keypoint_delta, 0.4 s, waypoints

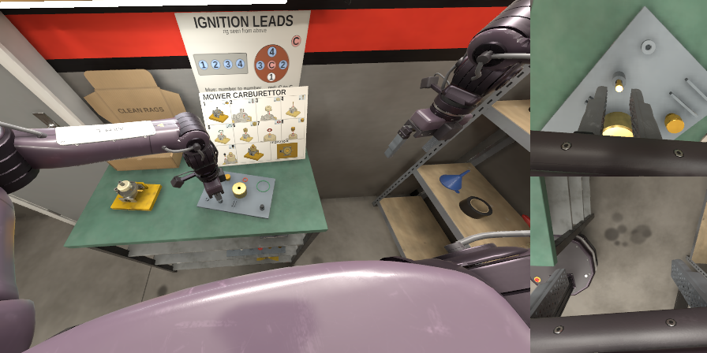R 403 363 343, 0 100 0, 98 0 18, 110. L -173 558 313, 0 100 0, -44 0 90, 24. Base. Camera 630, 0 82 57, 100 0 0

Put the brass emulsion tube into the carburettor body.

R500500500500500500500500500 L498524500 B500500500
